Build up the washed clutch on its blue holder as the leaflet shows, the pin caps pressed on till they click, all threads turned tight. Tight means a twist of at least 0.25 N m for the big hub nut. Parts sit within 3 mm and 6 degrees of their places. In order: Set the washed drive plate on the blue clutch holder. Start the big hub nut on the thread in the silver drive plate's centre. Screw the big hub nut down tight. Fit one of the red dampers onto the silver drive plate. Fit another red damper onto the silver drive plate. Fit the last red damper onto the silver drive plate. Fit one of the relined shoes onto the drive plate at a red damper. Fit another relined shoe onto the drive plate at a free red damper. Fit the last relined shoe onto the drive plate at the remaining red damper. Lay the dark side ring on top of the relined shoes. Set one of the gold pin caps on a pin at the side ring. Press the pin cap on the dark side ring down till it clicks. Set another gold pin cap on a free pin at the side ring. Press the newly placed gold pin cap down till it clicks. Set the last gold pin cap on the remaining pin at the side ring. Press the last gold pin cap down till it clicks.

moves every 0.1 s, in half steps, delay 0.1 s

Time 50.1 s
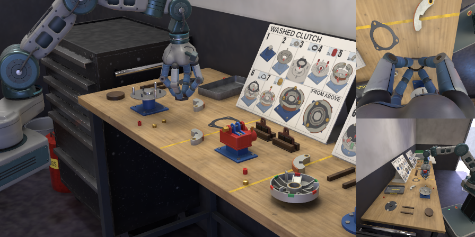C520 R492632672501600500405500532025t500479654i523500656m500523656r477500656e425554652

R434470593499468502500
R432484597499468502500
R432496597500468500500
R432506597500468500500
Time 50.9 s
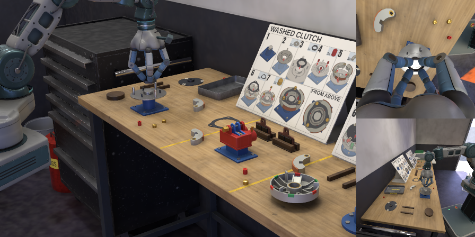C520 R464634710500600500401500486025t500479654i523500656m500523656r477500656e408553668

R499534502
R503512499
hold
hold
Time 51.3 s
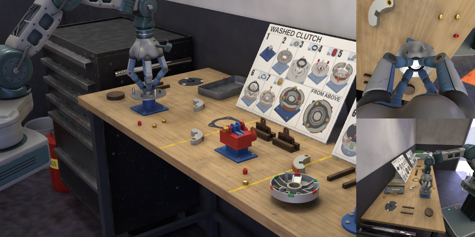C520 R464638711500600500401500485025t500479654i523500656m500523656r477500656e408554669

hold
R500500500500498500500
R498504499
R498508499
R500510500
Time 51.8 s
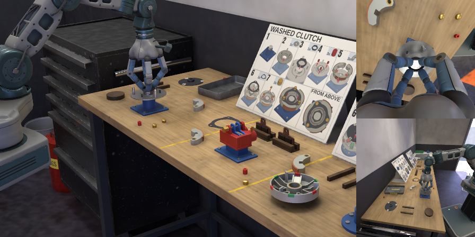C520 R464639711500600500401500485025t500479654i523500656m500523656r477500656e408554669

R500510500
R500512500
hold
R500502500
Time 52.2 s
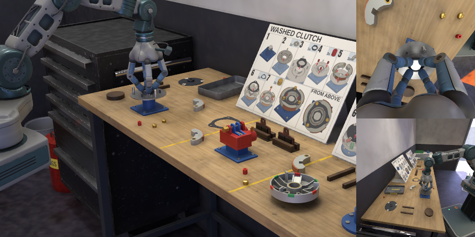C520 R464641711500600500401500485025t500479655i523500656m500523656r477500656e408555669

hold
hold
R500502500501548498500
R500502500501596498500
R500502500500616500500
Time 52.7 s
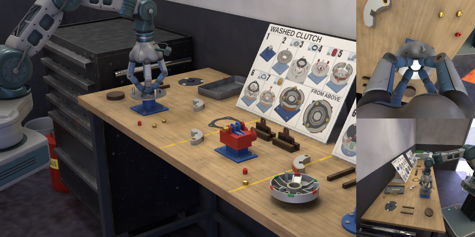C520 R464641711500600500400500507025t500479655i523500656m500523656r477500656e408555669

R502502501498618499500e494512506
R502502501498618499500
R501502503499618497500
R501502503500618500500
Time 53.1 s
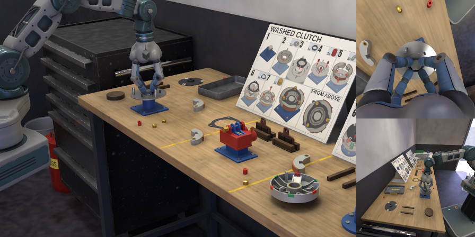C520 R463641710500600500439500579025t500479654i523500656m500523656r477500655e407557670

R501502503500618500500
R502502504498618499500e494512506
R502502504498618499500
R503502502498618499500
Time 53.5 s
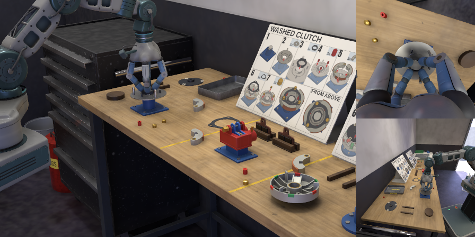C520 R463641710500600500509500600025t500479654i523500656m500523656r477500655e407557670

R503502502500618500500
R503502502500620500500
R503502502500618500500
R505502503500618500500e498514503
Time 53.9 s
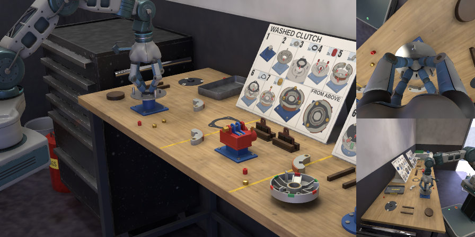C520 R463641711500600500581500558025t500479654i523500656m500523656r477500655e406558670

R504502500500618500500
R504502500500620500500
R504502500500620500500
R504502500500618500500
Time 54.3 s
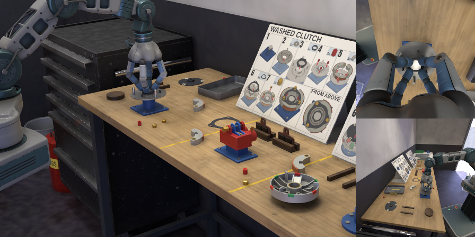C520 R463641711500600500597500477025t500479654i523500656m500523656r477500655e405560670

R504502500502618501500
R505502499502618501500e501512498
R504502498500618500500
R504502498500620500500
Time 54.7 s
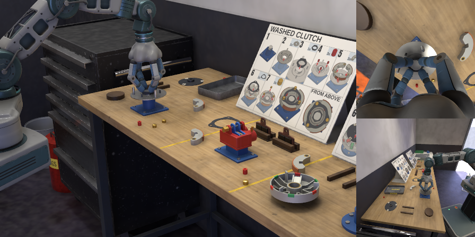C520 R463641711500600500538500407025t500479654i523500656m500523656r477500655e405561671

R504502498500620500500
R504502498500618500500
R503502499501610498500
R501502498501570498500
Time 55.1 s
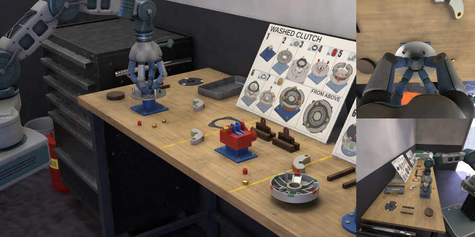C520 R463642711500600500455500411025t500479654i523500656m500523656r477500655e405562671

R501502498500528500500
hold
hold
Rt500518490r530500481
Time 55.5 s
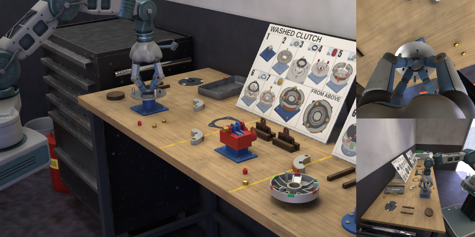C520 R463642711500600500437500422025t500479654i523500656m500523656r477500655e406562671

Rt500513494i477500487m500476487r523500487
Rt500502500i492500497m500492497r508500497
R501494498t500495502i503500501m500503501r497500501
R501486498500492500500t500493503i505500502m500505502r495500502e497502498
R501486498500452500500t500493503i506500502m500506502r494500502e497500498
R500494500500406500500t500497501i504500501m500503501r496500501e498498499
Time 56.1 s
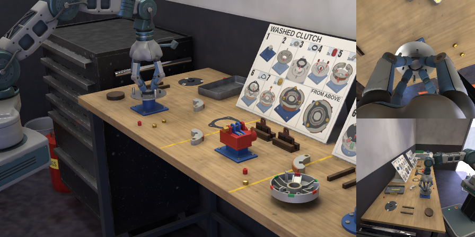C520 R463640711500600500448500415035t500473657i526500657m500527657r474500657e405562670

R502500501500384500500
R500500500500380500500
R500500500502378501500r501500500
R500500500502378501500e502496497
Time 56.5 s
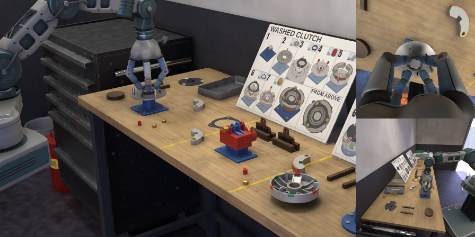C520 R464640711500600500520500402036t500472657i528500657m500528657r472500657e405561670

R500500500500380500500
R499500502500380500500
R500500500500380500500
R501500498500380500500e500500500
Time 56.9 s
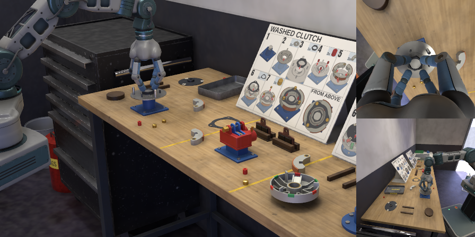C520 R464640711500600500589500453036t500472657i528500657m500528657r473500657e406559670

R500500500500378500500
R500500500500378500500
R500500500500380500500
R500500500500380500500
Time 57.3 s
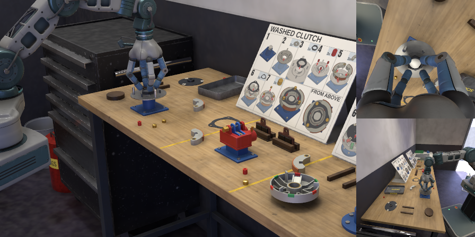C520 R464640711500600500592500539036t500472657i528500657m500528657r473500657e406559670

R500500500500380500500
R500500500500380500500e500502500
R500500500500380500500
R497498501498378499500
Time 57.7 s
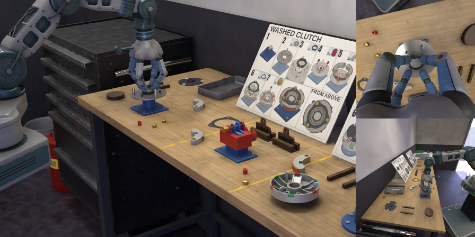C520 R464640711500600500529500596036t500472657i528500657m500528657r473500657e407557670

R500500500498378499500
R503500499500380500500
R501500498500380500500
R500500500500380500500
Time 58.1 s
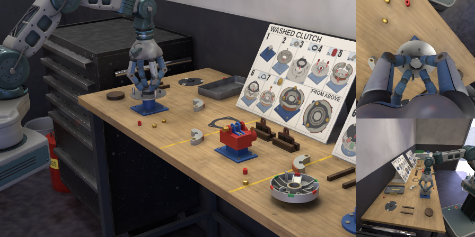C520 R464640711500600500436500576036t500472657i528500657m500528657r473500657e408555669

R500500500500380500500e500500500
R500498500500380500500
R498500499500378500500
R500502500500386500500
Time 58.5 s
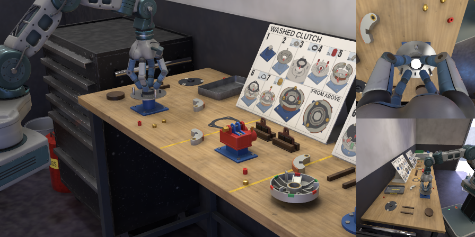C520 R463640711500600500401500510036t500472657i528500657m500528657r473500657e408555669

R502508501500428500500
R499514502t500505500i495500500m500495500r505500500
R498512499500496500500
Rr504500500
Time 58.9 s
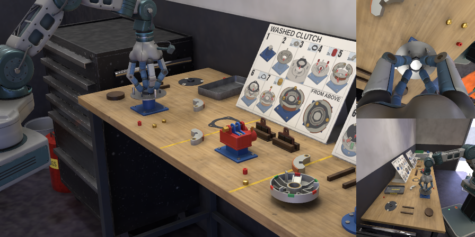C520 R463641711500600500406500467032t500474657i526500657m500526657r475500657e409554669

Rt500505498i491500497m500491497r509500497
R500504500500510500500t500506498i490500496m500489496r511500496
R500506500500550500500t500506497i490500495m500489495r511500495
R502506501500594500500t500506497i490500495m500488495r511500495
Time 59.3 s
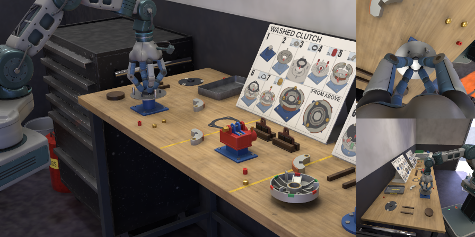C520 R463641711500600500404500473026t500478657i522500657m500523657r478500657e409554669

R502506501500618500500t500507497i488500495m500487494r512500494e495512504
R502506501500624500500m500486494r513500494
R502506501500624500500t500508497i487500494r514500494
R502506501500624500500r513500494
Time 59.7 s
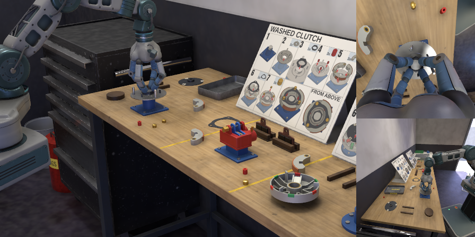C520 R463641711500600500415500553026t500478656i522500657m500523657r478500657e408556670

R502506501500624500500t500507497
R501506503500624500500i488500495m500487494e495514504
R501506503500624500500r512500494
R501506503500624500500t500506497i489500495m500488495r512500495
